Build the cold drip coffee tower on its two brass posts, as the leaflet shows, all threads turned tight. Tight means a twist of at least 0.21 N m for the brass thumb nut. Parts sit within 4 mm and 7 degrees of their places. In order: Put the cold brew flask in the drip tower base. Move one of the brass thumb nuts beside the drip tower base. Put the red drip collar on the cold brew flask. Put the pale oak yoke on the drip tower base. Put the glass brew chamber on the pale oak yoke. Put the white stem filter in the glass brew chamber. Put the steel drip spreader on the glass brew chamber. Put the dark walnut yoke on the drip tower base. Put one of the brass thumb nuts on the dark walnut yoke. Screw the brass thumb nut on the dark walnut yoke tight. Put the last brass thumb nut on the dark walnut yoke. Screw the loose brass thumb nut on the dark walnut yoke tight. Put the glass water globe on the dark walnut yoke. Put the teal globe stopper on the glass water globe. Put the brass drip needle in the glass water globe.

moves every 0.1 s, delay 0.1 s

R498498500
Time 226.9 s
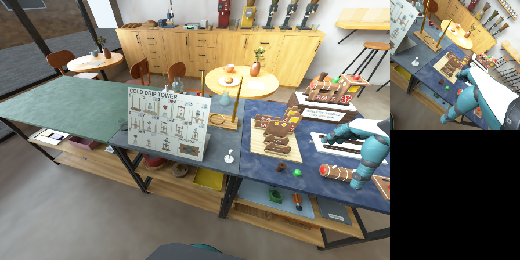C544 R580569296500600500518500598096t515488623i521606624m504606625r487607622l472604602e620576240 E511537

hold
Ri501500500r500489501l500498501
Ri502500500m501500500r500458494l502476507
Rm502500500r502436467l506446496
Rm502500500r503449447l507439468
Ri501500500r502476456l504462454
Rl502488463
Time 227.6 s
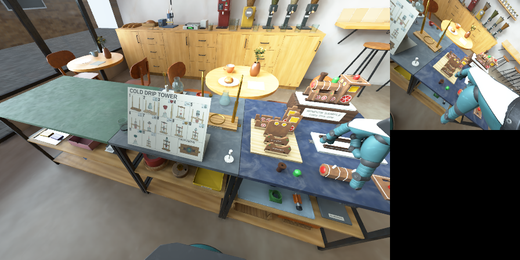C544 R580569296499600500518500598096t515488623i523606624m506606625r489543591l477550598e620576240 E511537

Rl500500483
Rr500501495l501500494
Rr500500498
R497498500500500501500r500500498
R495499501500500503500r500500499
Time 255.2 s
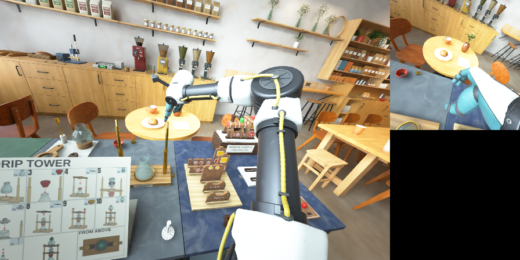C528 R475571410474597499498500600054t515512625i523582626m506581625r490540566l479539560e547514327 E443523

hold
R500498498
hold
B503501503
B511503514
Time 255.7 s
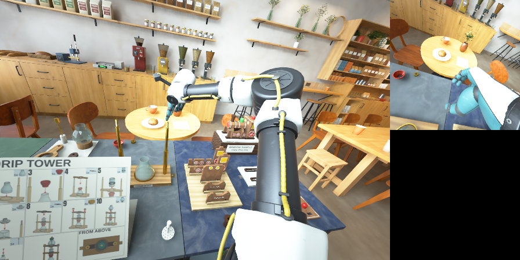C528 R476571411474597499499500600054t515512625i523582626m506581625r490540566l479539560e547514328 E443523

B521506529
B531510542
B537512549
B538513551
B535512548
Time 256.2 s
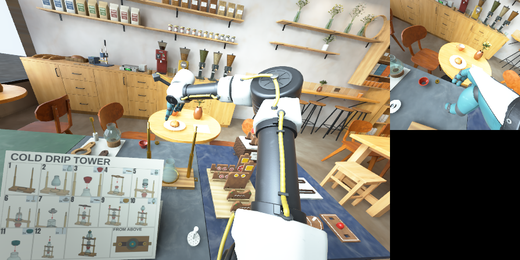C528 R476571411474597499499500600054t515512625i523582626m506581625r490540566l479539560e551514326 E443523

B529509539
B519506526
hold
hold
hold
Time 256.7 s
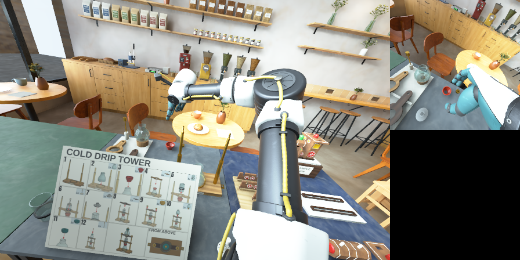C528 R477571411474597500499500600054t515512625i523582626m506581625r490540566l479539560e550515327 E443523

hold
hold
hold
hold
hold
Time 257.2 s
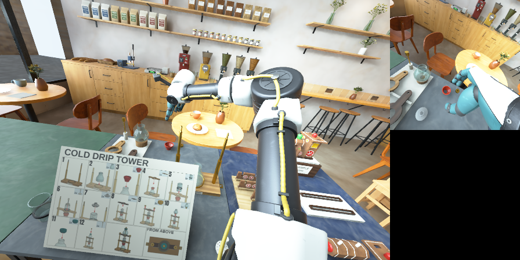C528 R476571411474597499499500600054t515512625i523582626m506581625r490540566l479539560e547514327 E443523

hold
hold
hold
R500502499
R500511499e499513504
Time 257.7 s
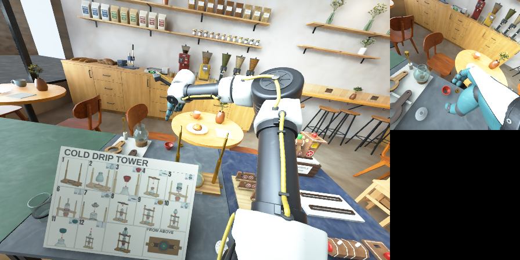C528 R476571411474597499499500600054t515512625i523582626m506581625r490540566l479539560e547514328 E443523

R499520499500500499500e500523505
R499525499e502531506
R500518498500500500500e505531504
R502508497500500501500e507526502
R503498497
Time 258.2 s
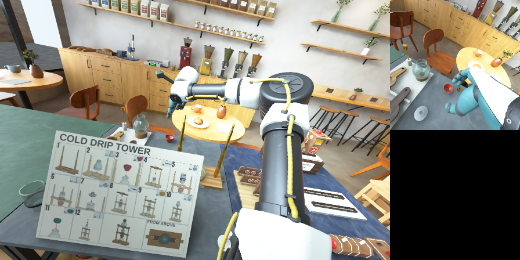C530 R482571408475597499500501600054t515512625i523582626m506581625r490540566l479539560e554514326 E443523

hold
R501495497
R500500497500500500500
hold
R500500502
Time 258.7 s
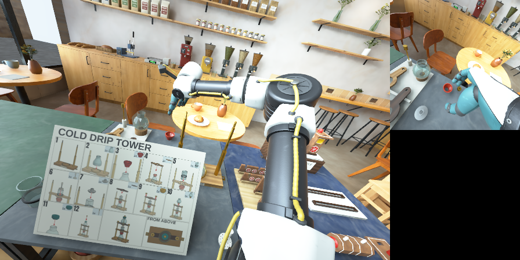C530 R483568407474597500500500600054t515512625i523582626m506581625r490540566l479539560e556516325 E443523

R500500509500502501500
R502502517500505502500
R506506525501507503500
R513510530501509504500
R525516530501511505500
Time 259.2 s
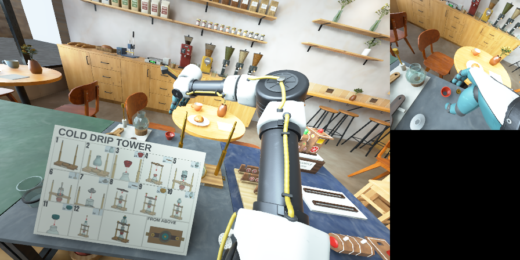C530 R484571416471596502507500600054t515512625i523582626m506581625r490540566l479539560e551515327 E443523

R533521527501512505500
R536525526502512505500
R533527527502512505500
R525531527502513505500
R517537526502513505500
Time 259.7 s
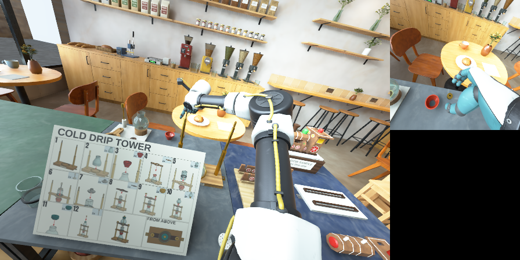C530 R500584432463593510528501596054t515512625i523582626m506581625r490540566l479539560e553527332 E443523

R508542521503513505500
R503544516503513504500
R500541509503512504500
R499534503502510504500
R500526499502507503500
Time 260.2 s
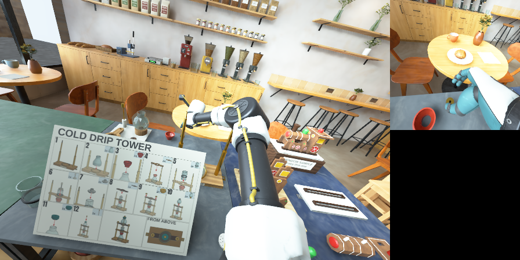C530 R503606442460589522548500588054t515512625i523582626m506581625r490540566l479539560e543535337 E443523

R500517498502505501500
hold
R500500497
hold
hold
hold
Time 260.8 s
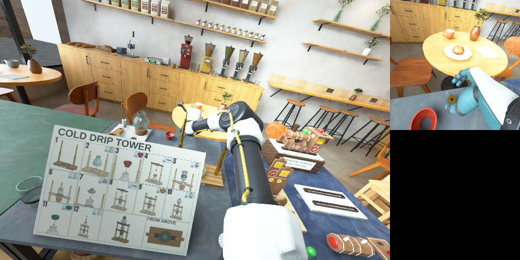C530 R503613443460588526554500584054t515512625i523582626m506581625r490540566l479539560e540539339 E443523

hold
R500497497
hold
hold
R501498497
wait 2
R501504496500501501500
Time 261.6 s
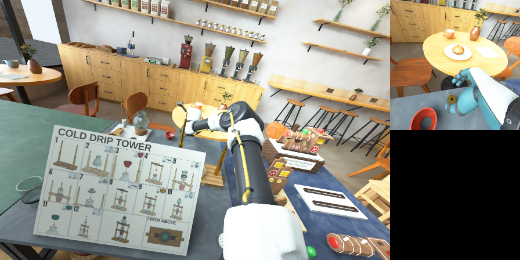C530 R503613442460588526553500585054t515512625i523582626m506581625r490540566l479539560e541539338 E443523

R501512495500502501500
R501518496500503500500
R501520497500502500500t500502500i500498500m500498500
R501518497t500512500i500488500m500488500
R501514497
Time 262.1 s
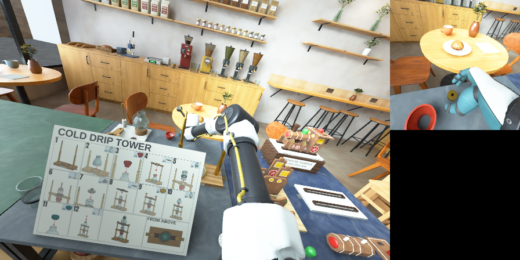C530 R503621442460588527556500583052t515513625i523581626m506580625r490540566l479539560e539542339 E443523

R501507498t500511500i500487500m500488500
Rt500511500i500489500m500489500
Rt500505498i500497499m500498499l500500499
Rt501514496i499494498m500495498r500500497l501500498
R500499497t502522492i498490496m499492496l501500497
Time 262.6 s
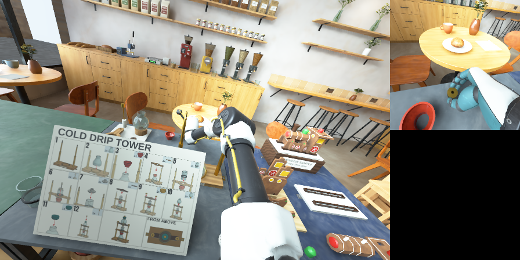C530 R503624442460588527556500583026t515526625i524566626m506566625r490540566l478539560e537544340 E443523

Rt502522493i499488497m499490496r500500497
Rt502521493i499487496m499489496r500500497l501500497
Rr500500497
R501498498r500500497l501501498
Rt503522493r500500497l500500498
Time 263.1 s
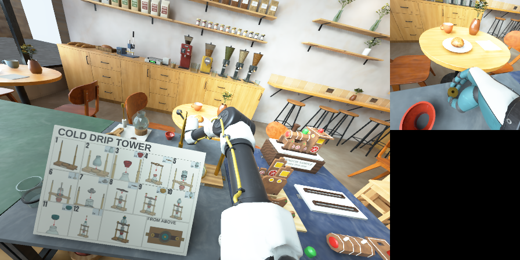C530 R503625442460588527556500583023t515528624i524566625m506565624r490540561l479539555e537544340 E443523

hold
R501491497t503523492i498487496m500489496r500501497l500500498
R501481497
R502466497500501500500
R504455496500502500500t503525491i498486496r499501499l500501499
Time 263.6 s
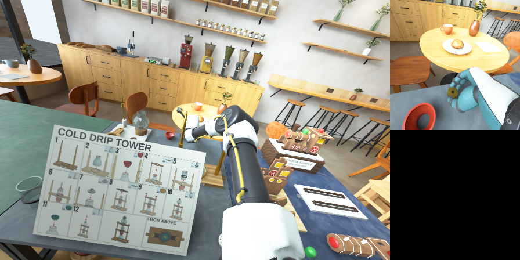C530 R503620441460588527556500583022t515528624i524566625m506565624r490541557l479539553e539543339 E443523

R506447495500503500500t503526491m500488496
R509445494500504500500r500501499l500501499
R512443492500504500500r500501499l500501499
R514444490500504500500m499488495
R515445488500504499500
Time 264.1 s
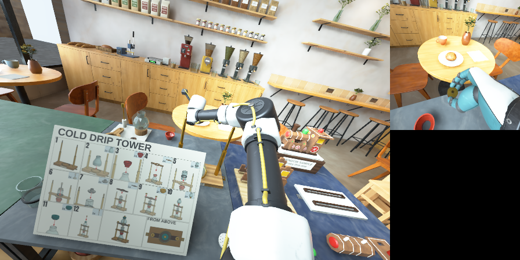C530 R507594439461587529561501579022t515528624i524565625m507565625r490542556l478541551e550533335 E443523

R515445486500505499500
R513449481500506500500
R509455476500506500500
R503464470500506500500
R497471463500506499500
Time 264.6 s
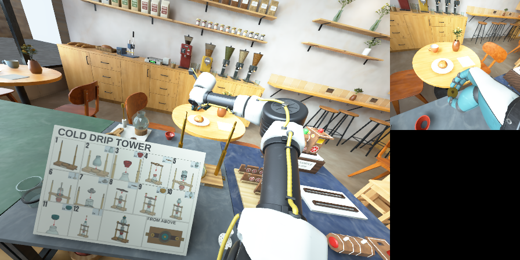C530 R513569431465588533568500573022t515528624i524565625m506565625r490542556l478541551e562530330 E443523

R495478463500505500500
R496483469500504500500
R499489480
R500494491
hold
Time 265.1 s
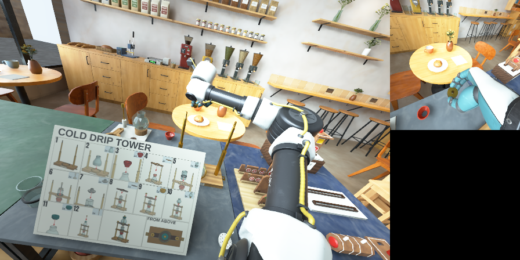C530 R512560417467588535573500568022t515528624i524565625m506565625r490542556l478541551e569532328 E443523

hold
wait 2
R500499498t504526491i497485495r500501500l500501500
R500500498500501500500e499496501
Re500491501
Re501487501
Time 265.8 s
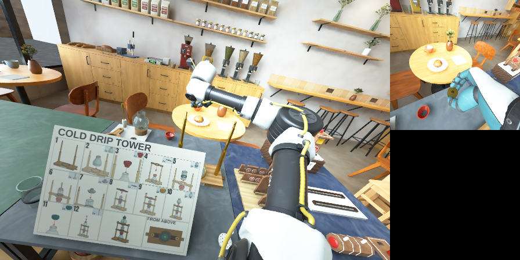C530 R511561417467588535574500568022t516528624i524565625m506565625r490543556l478542551e569532328 E443523

Re502487501
R501499498e501487501
Re501489501
R500498499
Re500496500
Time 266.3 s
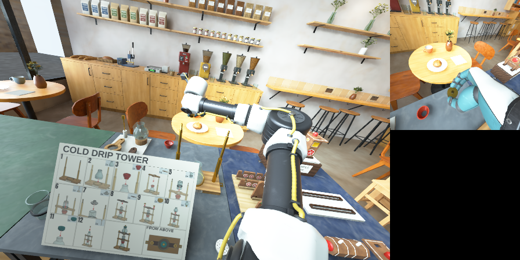C528 R505571421467588535573500568022t516528624i523566625m506564625r490543556l478542551e564536332 E443523

hold
hold
hold
B498500499
B489500497
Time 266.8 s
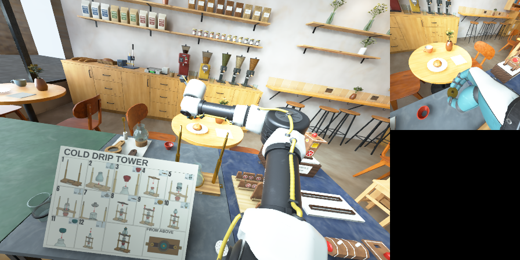C528 R505573421467588535573500568022t516528624i523566625m506564625r490543556l478542551e564536332 E443523

B476501493
Rt502526491 B462502489
B450503486
B442503483
B438503482
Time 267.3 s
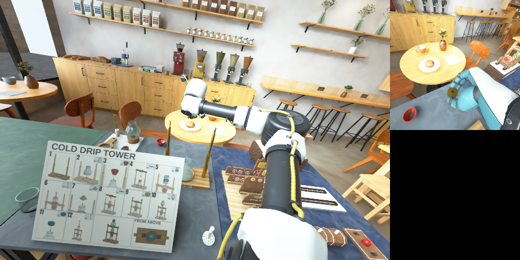C528 R506572420467588535573500568022t516528624i523565625m506564625r490543556l478542551e566537331 E443523

B437503482
B440503483
B449503484
R498499499 B458502487
B471501491
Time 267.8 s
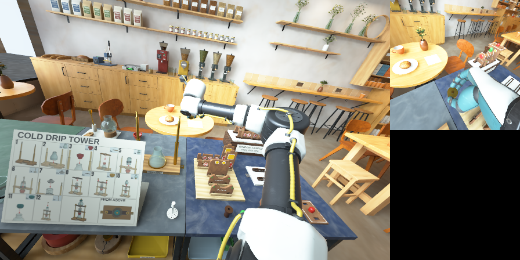C528 R504572421467587535573500568022t516528624i523565625m506564625r490543556l478542551e562535332 E443523

B485501496
hold
hold
hold
hold
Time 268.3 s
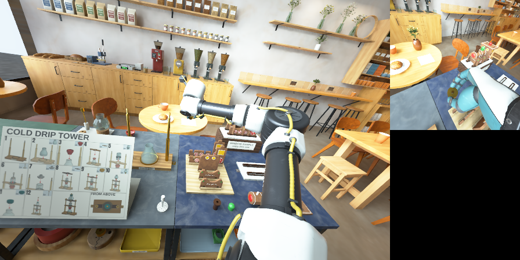C528 R505573421468588535573500568022t516528624i523565625m506564625r490543556l478542551e563535332 E443523

hold
R502500493497495496500
R500504491493489491500t501525491
R499506489491486489500
R499505489491486490500
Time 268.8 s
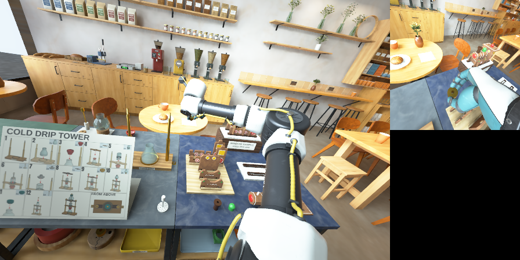C528 R505574419470591528568499573022t515528624i523565625m506564625r490543556l478542551e564536332 E443523

R500505487491485490500
R501504488492485490500
R500505487492485491500
R500505487492485491500
R500505487492484491500
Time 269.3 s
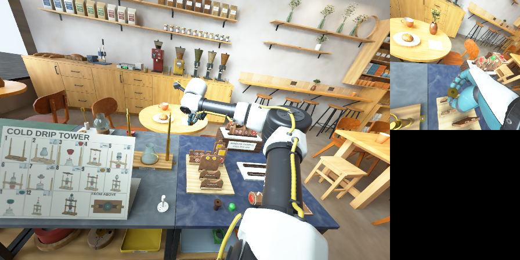C528 R505578413483598508547501589022t514528624i523565625m506565625r490543556l478542551e564534331 E443523

R500504488492485492500
R500504487492484493500
R500504487493484493500
R499505487493483493500
R499504487492483493500
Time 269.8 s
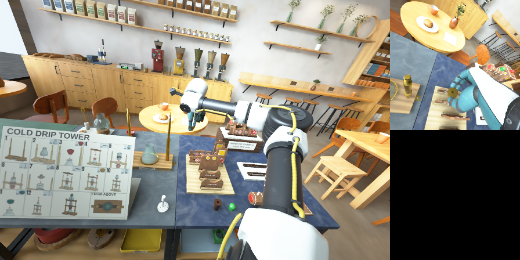C528 R506582406498600491520509598022t514528624i523565625m506565625r490543556l478542551e564534331 E443523

R500504487492483493500
R500504487493483494500
R499505487494483495500
R499505487494483495500
R499504487493482495500
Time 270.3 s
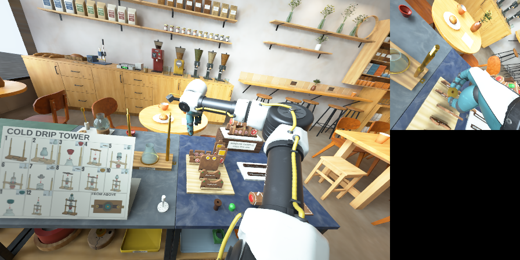C528 R506585400515597480491521597022t514528624i523565625m506565625r490543556l478542551e563532331 E443523

R499504487493482495500
R499504487494482496500
R499505487494482497500
R499505487494482497500t503525491m500488494
R499505488495482497500
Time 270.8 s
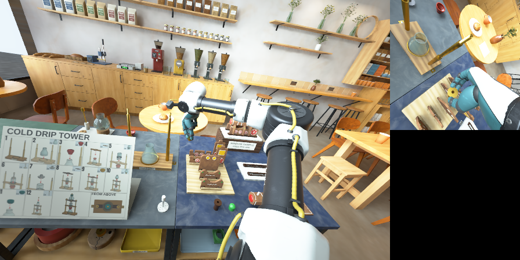C528 R506589394530592476463534586022t514528624i523565625m506565625r490543556l478542551e563532331 E443523

R498505488495481497500
R498506488495481497500
R498506488495482498500
R498505488495482498500
R498505489496481498500
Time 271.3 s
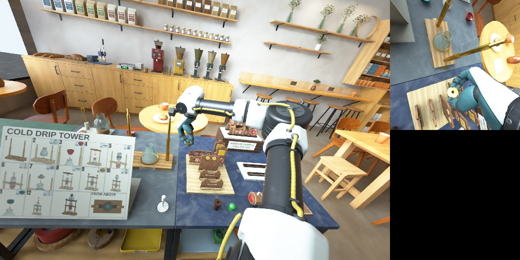C528 R505593389543588480439544566022t515528624i523565625m507565624r490543556l478542551e562531331 E443523

R498505489496481498500
R498507489496481499500
R498506489496481499500
R498507489496481499500
R499506489497481499500
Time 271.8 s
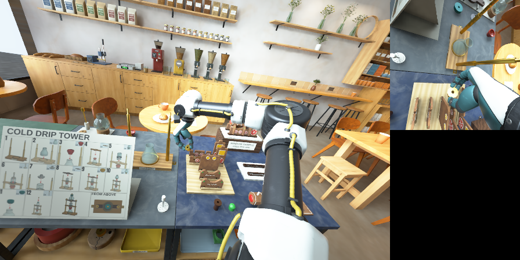C528 R504597384551586490422550538022t515528624i523565625m507565624r490543556l478542551e561531331 E443523

R498506490497481500500
R498506490497481500500
R498506490497481499500
R498507490498481499500
R499507491498480499500t504525491m499488495
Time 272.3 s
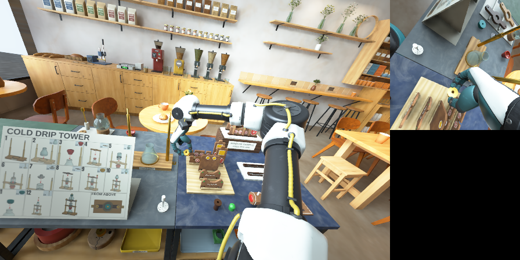C528 R503601380553585503415553506022t515528624i523565625m507565624r490543556l478542551e561531332 E443523

R499507491498481500500
R499506491498481500500
R498506491498481500500
R498506491498480499500
R499507492499480499500
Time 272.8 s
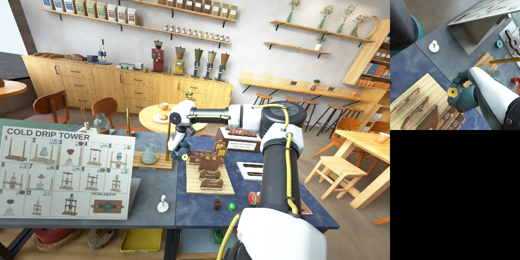C528 R502605377550585519419553474022t516528624i523565625m506564624r490543556l478542551e560532332 E443523

R499506493499481499500
R500506493499481499500
R499505492499481499500
R499505492499482499500
R500502495500488500500
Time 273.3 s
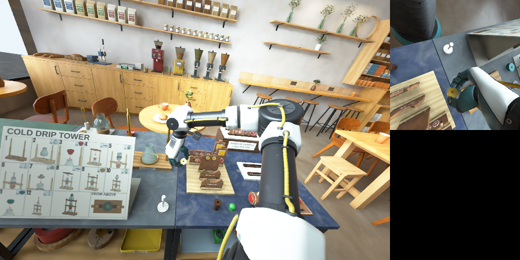C528 R501610374542584534435554447022t516528624i523565625m506564624r490543556l478542551e559531332 E443523

hold
hold
hold
hold
Rt502525491
R500499499
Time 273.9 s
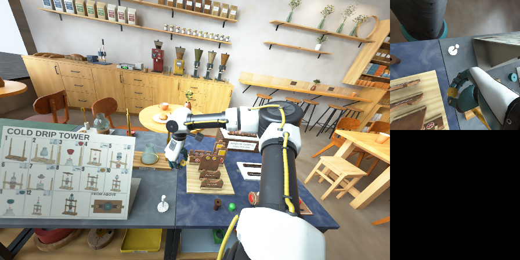C528 R501611373538584538441554440022t516528624i523565625m506564624r490543556l478542551e559532333 E443523

hold
hold
hold
R500500497500492499500
R500503495500484498500
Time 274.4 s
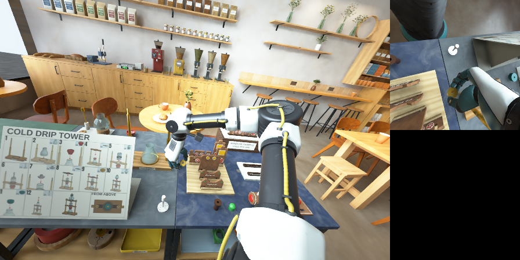C528 R500611373538584538441554440022t516528624i523565625m506564624r490543556l478542551e559532333 E443523

R500505494500480498500
R500505494499480498500
R500505494499480498500
R499504494500481498500
R500504494500481498500
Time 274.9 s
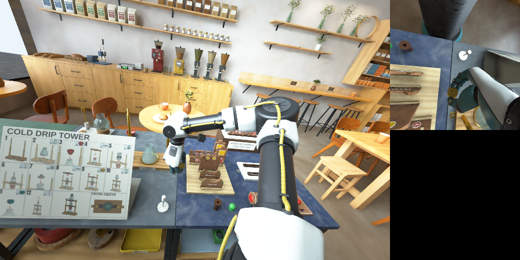C528 R500614372526583549468555423022t516528624i523565625m506564624r490543556l478542551e557530333 E443523

R500503495500481498500
R500503496500481497500t501525491m500489495
R500503496500481497500
R500502496500481497500
R500502496500481496500
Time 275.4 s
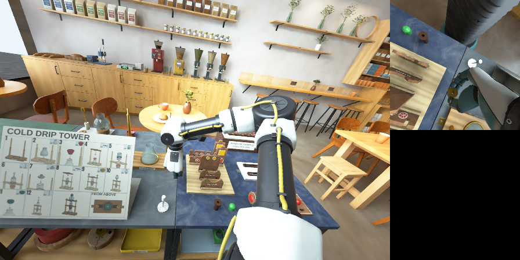C528 R499617370511582555499556417022t515528624i523565625m507565624r490543556l478542551e555529333 E443523

R500501497501481496500
R500501497501481496500
R500501497500481496500
R500501497500481495500
R500500498500481495500
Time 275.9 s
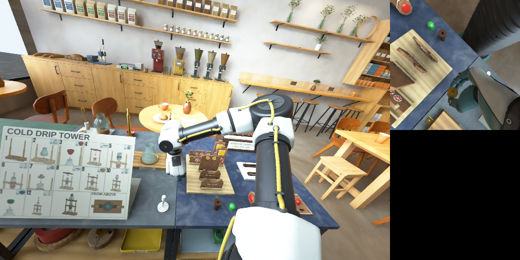C528 R498619369497582557531555423022t514528624i523565625m507565624r490543556l478542551e553529334 E443523

R500500498501481495500
R500499498501481495500
R500499498501482494500
R499499499501482493500
R498499499501482493500
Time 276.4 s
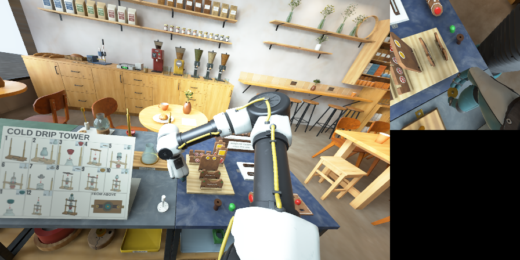C528 R498620369486582556561551439022t514528624i523565625m507565624r490543556l478542551e551528334 E443523

R498498499501481493500
R499498500501482494500t504525491
R499498500501482493500
R498498500501482492500
R497497500501482492500
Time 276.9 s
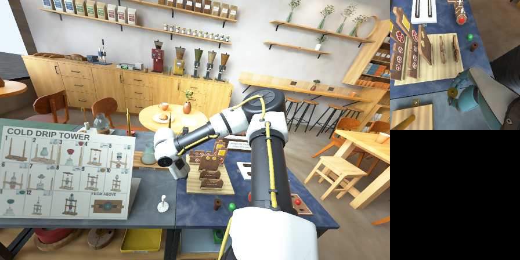C528 R496620369479583551583543465022t515528624i524565625m507565624r490543556l478542551e548526334 E443523

R497497501502483492500
R497497500502483492500
R496497500502482491500
R496497501502483491500
R495498501503483491500
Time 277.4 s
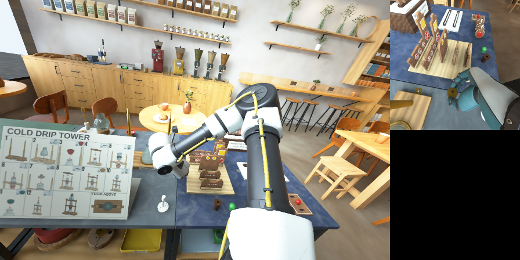C528 R494620370476586546595529495022t515528624i524565625m507565624r490543556l478542551e543524334 E443523

R494498501503483491500
R494500501503483490500
R493501502504484490500
R492503502504484490500
R491508502504484491500
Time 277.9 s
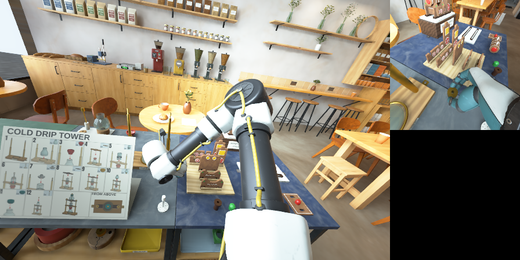C528 R491621371478587544596512525022t515528624i524565625m507565624r490543556l478542551e537523335 E443523

R492514501503486492500
R494518500502490494500
R497517499501495497500
R499510498501498499500
hold
